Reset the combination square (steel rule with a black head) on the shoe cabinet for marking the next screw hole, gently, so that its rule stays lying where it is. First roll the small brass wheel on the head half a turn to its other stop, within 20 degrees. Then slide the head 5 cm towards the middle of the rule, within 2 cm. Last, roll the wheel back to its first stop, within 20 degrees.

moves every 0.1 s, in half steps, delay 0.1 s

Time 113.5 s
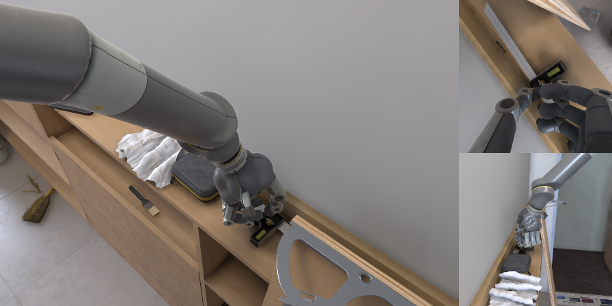C546 R520653366545589503411545495000t500501676i530514632m500515632r470514632e437526310

R499500497
hold
R499500502
hold
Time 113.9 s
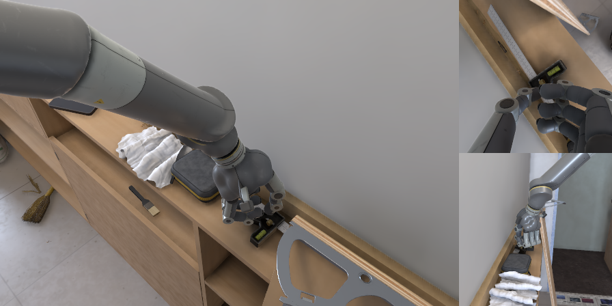C546 R520653366545589501411545495000t500501676i530514632m500515632r470514632e437526312

R499502497
R496506488498496496500
R495514479498494492500
R494526484500496490500
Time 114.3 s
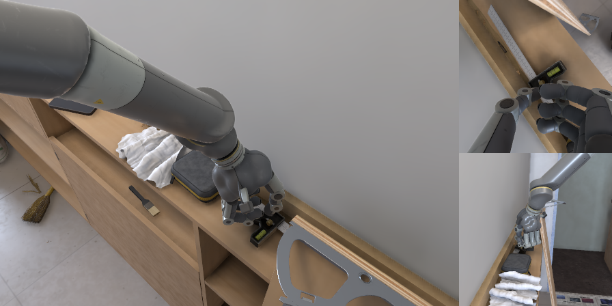C546 R519654365546589501411546493000t500501676i530514632m500515632r470514632e436526312

R496534492500498493500
R498538496501500496500
R500548493t500500501
R504550491t500501501e505524525
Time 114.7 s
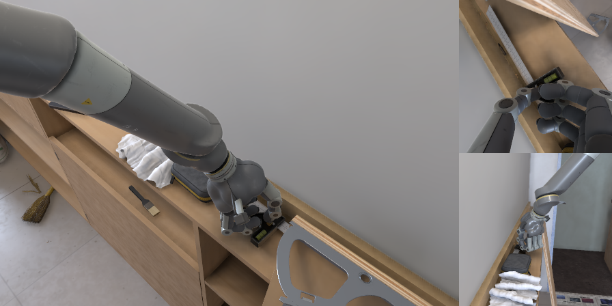C546 R519657363552585503415552492000t500499675i530514632m500515632r470514632e433526316

R507548490t500502502e509524518
R505548489500502507500t500502502e522522503
R505546489503502509500
R503544488511500515500t500505500
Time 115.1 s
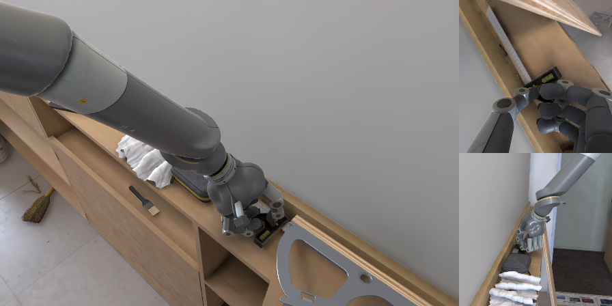C546 R520657363553585504416553493000t500494677i530514632m500515632r470514632e432526318

R503542488519500518500
R505542486522500517500t500508499
R505542486520500516500t500509499
R503542488516500516500t500510499
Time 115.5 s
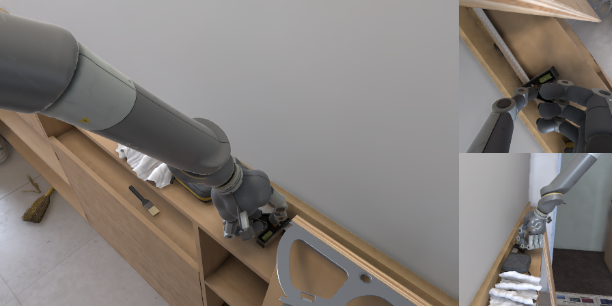C546 R520657362548586516413549499000t500493678i530514632m500515632r470514632e437524309

R502542489511498515500t500511498
R500540493508500513500t500513496
R499542494506500509500t500513496
R496542495504500508500t500513496
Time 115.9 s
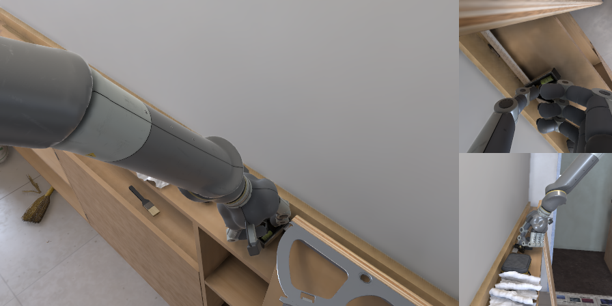C546 R521656360543586527410544504000t500496679i530514632m500515632r470514632e442524298

R495538494504500508500t500512495
R496528495
R498516496
R499502502t500510495
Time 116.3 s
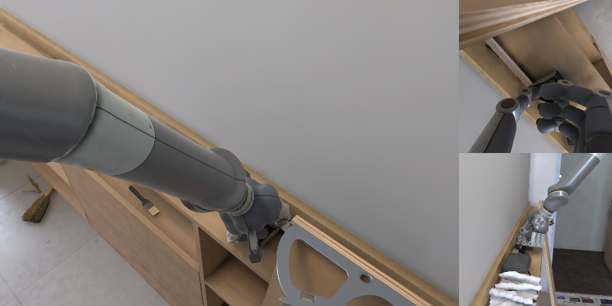C546 R521657360542585532410543506000t500500677i530514632m500515632r470514632e443524295

R501490503495502504500
R498486511486500500500t500506497
R493488517478500497500t500495502
R493494522473502496500t500491503
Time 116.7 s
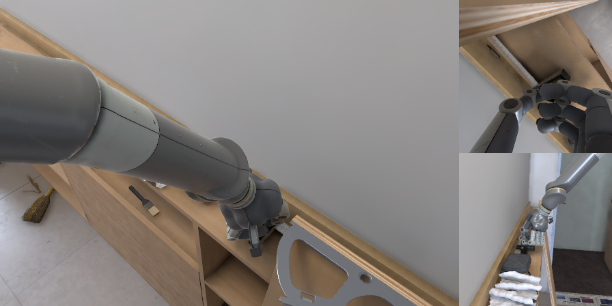C546 R521655361541587527409542503000t500510672i530514632m500515632r470514632e443524294

R494496523472502495500
R494496520472500495500t500494502
R494494520475500495500
R497494512483500496500
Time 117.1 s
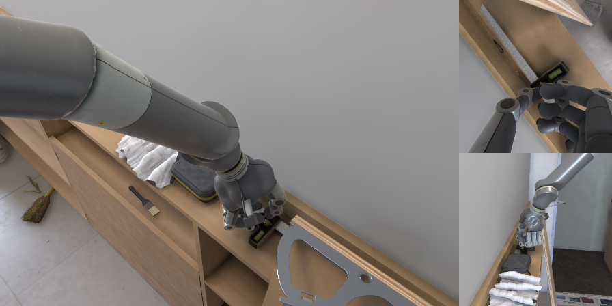C546 R520654365544590509410544495000t500502675i530514632m500515632r470514632e440526305

hold
hold
hold
hold
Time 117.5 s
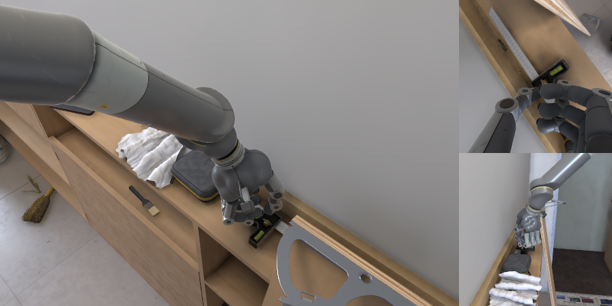C546 R519653366545589502411545492000t500500676i530514632m500515632r470514632e439527309

R491508489501494496500
R484516477500488493500
R485524483500492493500
R493534493500498493500
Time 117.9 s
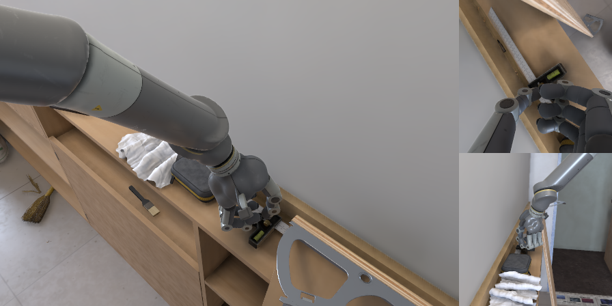C546 R518655364547588504413547488000t500500676i530514632m500515632r470514632e437525309

R498540496499500494500
R500550493
R506552492499500502500
R510552490499500504500t500502502
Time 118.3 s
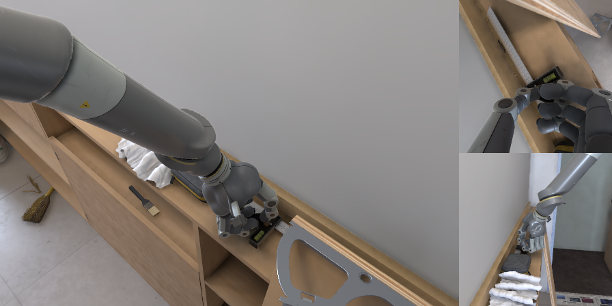C546 R517657363553585506416553487000t500498675i530514632m500515632r470514632e434525313

R510550490502500508500t500502502
R510548490504500512500t500507501
R508546488510500517500t500509499
R509544487516502518500t500512498
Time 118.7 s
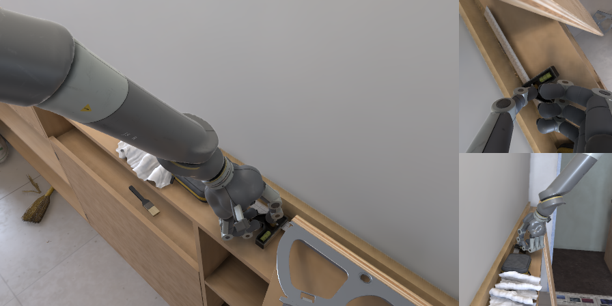C546 R519657363552585508416553488000t500492678i530514632m500515632r470514632e435525312

R507544486518500520500t500511497
R505544486518500520500t500512497
R503544488516500518500t500513496
R502540489510500517500t500514495
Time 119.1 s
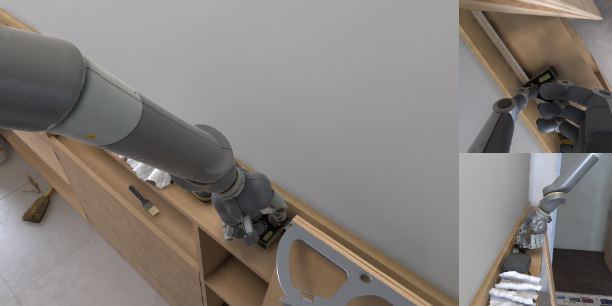C546 R520656361545586521412548495000t500493679i530514632m500515632r470514632e441524301

R498538492508500513500t500515495
R498534492506500509500t500516494
R495526494t500516494
R497516498494502508500t500514494
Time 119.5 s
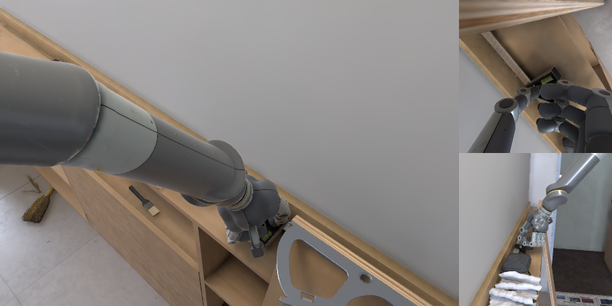C546 R521656360542586530410544498000t500498678i530514632m500515632r470514632e444525293

R500504500493502507500
R501494503491500503500t500508496
R497490512482500498500t500506497
R490488522474500492500t500495502
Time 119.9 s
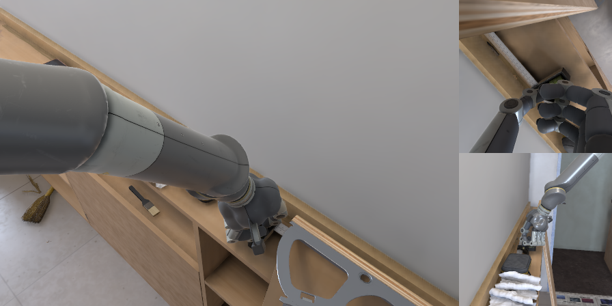C546 R521656360539588526409541497000t500511672i530514632m500515632r470514632e446526290

R487492530470500491500t500490504
R489492527471502492500t500489504
R494494513482502495500t500492503
hold
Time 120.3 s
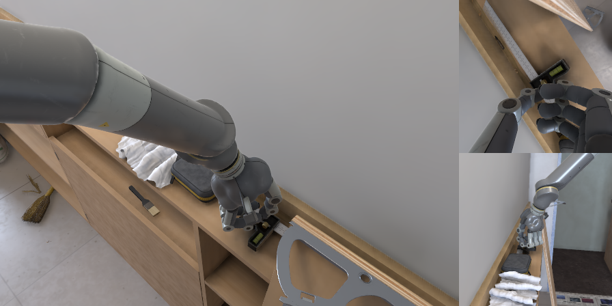C546 R518654365544590508411544488000t500505674i530514632m500515632r470514632e441526303

hold
hold
hold
hold
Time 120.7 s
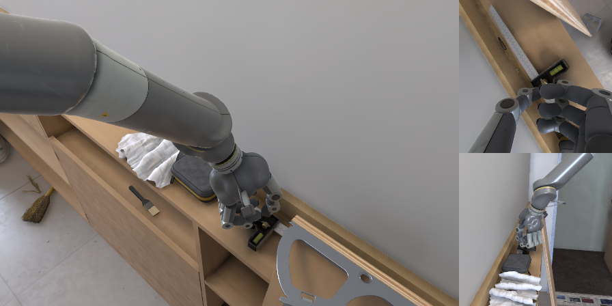C546 R518653365545589505412545487000t500501676i530514632m500515632r470514632e441526304

R496502492499498497500
R491506484501496496500
R490508483501494496500
R492508483499494494500
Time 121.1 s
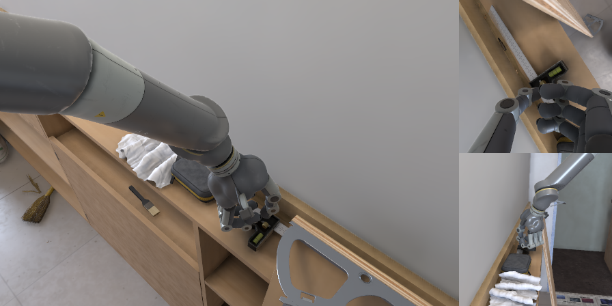C546 R517654364546589506413547486000t500501676i530514632m500515632r470514632e439525305

R493522488499496494500
R495534494501500496500e493510532
R498540496501500496500
R499550494
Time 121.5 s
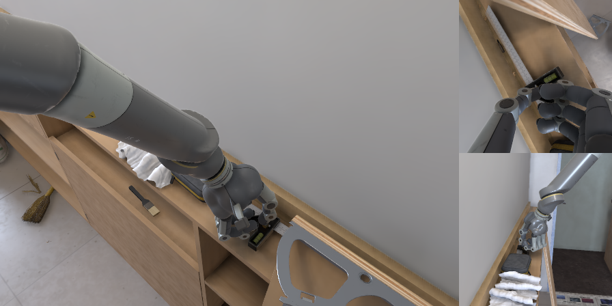C546 R516656362550586507415551483000t500500675i530514632m500515632r470514632e437524308

R503552492
R507550490
R507550490500502507500t500503501
R507548490502502511500t500503501
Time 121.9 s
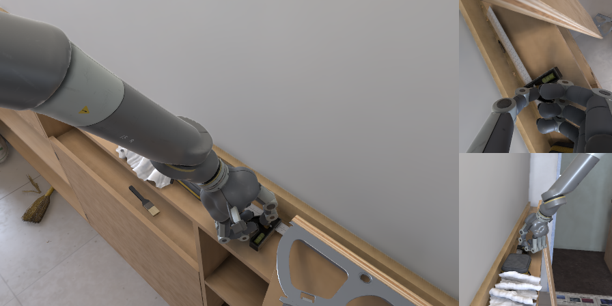C546 R516657361553584508417554483000t500496676i530514632m500515632r470514632e435524310

hold
Rt500504501
Rt500505501
Rt500506501
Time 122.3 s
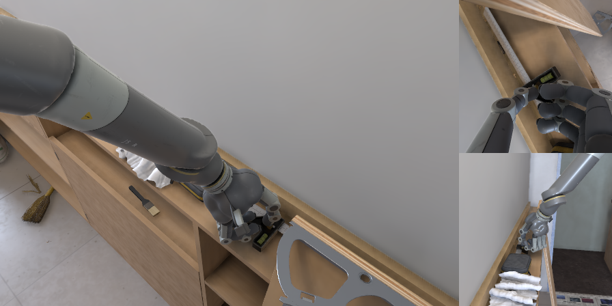C546 R517657361552585510416553485000t500494676i530514632m500515632r470514632e436524308

R502548494499500509500t500507501
R508548491503500517500t500510499
R512546489509500526500t500513498
R515546486512500528500t500515497
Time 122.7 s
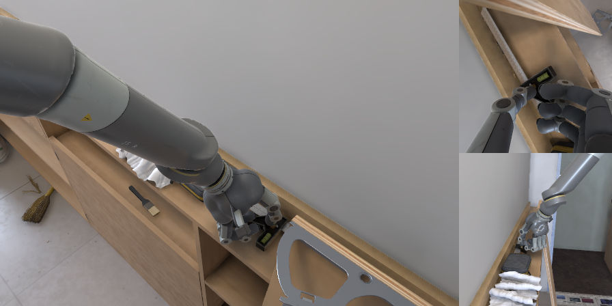C546 R517657361550586511415551485003t500489680i530514632m500515632r470514632e438524306

R512548486511500522500t500516496
R505550489505500518500t500516495
Rt500515495
R497552491t500515494
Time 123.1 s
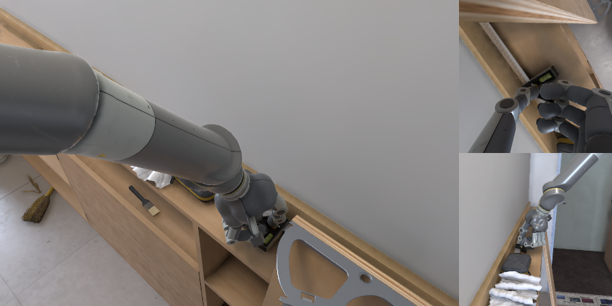C546 R520656360541589520411544489000t500495680i530514632m500515632r470514632e445526294

Rt500515494
hold
R486552493t500514493
R476550493t500514493
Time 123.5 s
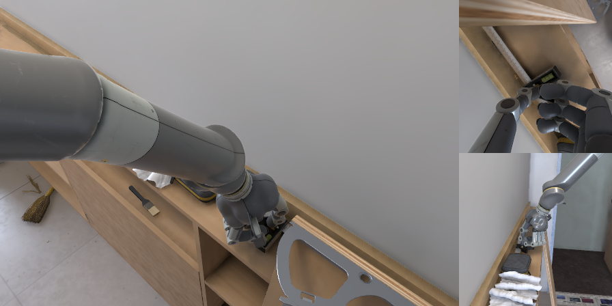C546 R520656360541589521411543489000t500499678i530514632m500515632r470514632e446526293

R470548494t500513493
R475542495
R488532497
R500520500t500505500
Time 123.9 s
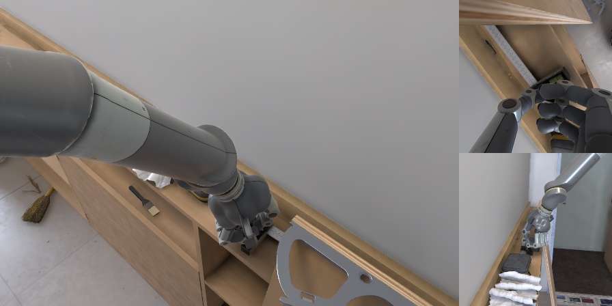C546 R516656359539590520410541489000t500511669i530514632m500515632r470514632e444524293

R508506503t500501502
R508496506t500498503
R508490506t500495505
R504488505t500490506
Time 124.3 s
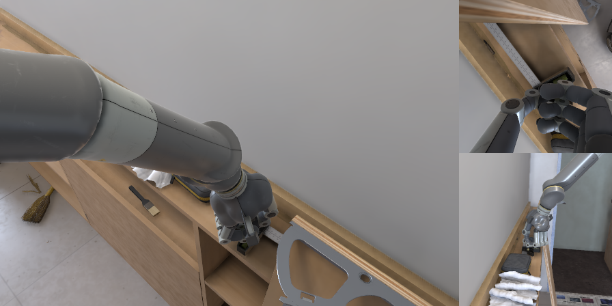C546 R516656360537591519409539488000t500515669i530514632m500515632r470514632e445525291

R500490510493500495500t500489505
R499494519486500493500t500489504
R497496525483500493500
R498496521483500493500
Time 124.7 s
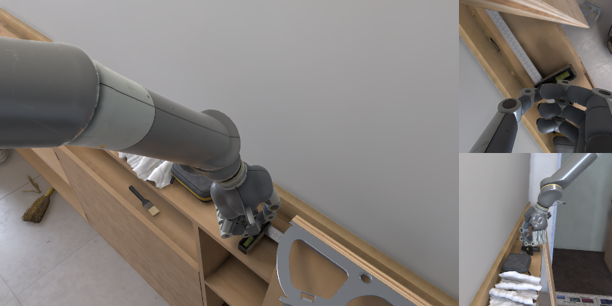C546 R517654362539591514410541486000t500504675i530514632m500515632r470514632e444525295

R500498510
R501498503497502498500
hold
hold
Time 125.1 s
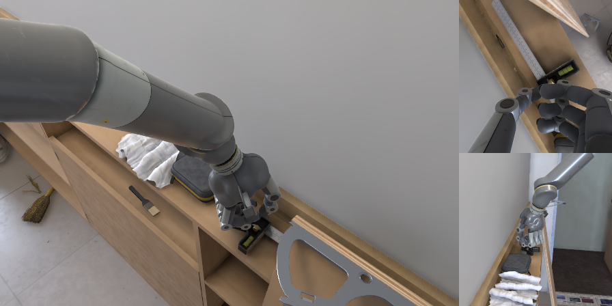C546 R517653365542591507411542483000t500500676i530514632m500515632r470514632e442526301

hold
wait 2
R496504485499500504500
R493508471502500508500
R497512476
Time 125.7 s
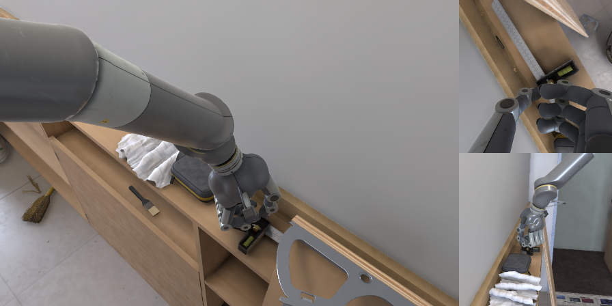C546 R517653364541591506410541483000t500500676i530514632m500515632r470514632e442526300

R500516493
R503512507
R506506509
R510502510
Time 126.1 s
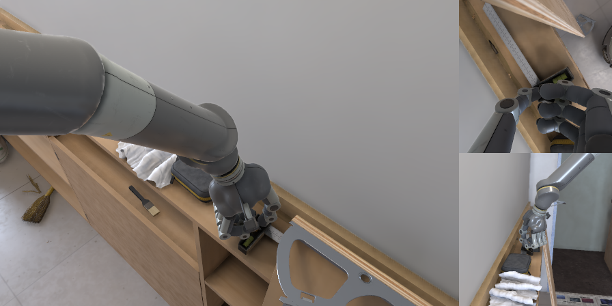C546 R516656361539592507410539484000t500500676i530514632m500515632r470514632e444526299

R513500513
R516500516
R514500515
R509500508
